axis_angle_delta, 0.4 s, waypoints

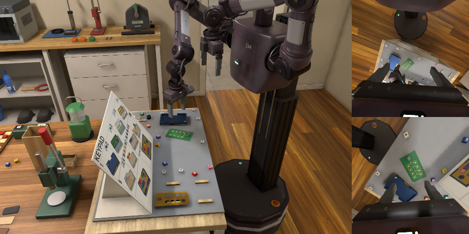R 445 -32 125, -1 -1 -100, 89 45 -1, 76. L 307 17 335, 0 0 -100, 0 100 0, 110. Base. Camera 828 955 800, -30 -78 -56, -93 37 -3

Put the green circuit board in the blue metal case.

right position: 0.3 3.1 -5.0; rotation: 0.02 0.00 1.00 22.9
left position: 0.0 0.0 0.0; rotation: -0.74 -0.67 0.11 0.1
base: 0.0 0.0 0.0
